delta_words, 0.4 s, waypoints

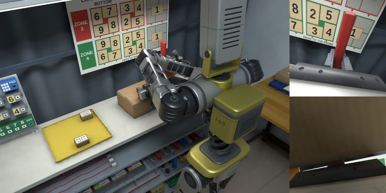R -61 772 1143, -55 30 78, -81 0 -58, 0. L 84 620 1255, -57 0 82, 82 -3 57, 22. Base. Camera 890, -2 59 81, 100 3 0

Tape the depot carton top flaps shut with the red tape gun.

R right 1 down 5 away 1 tipright 1 L left 10 up 23 near 6 tipright 1 close 22
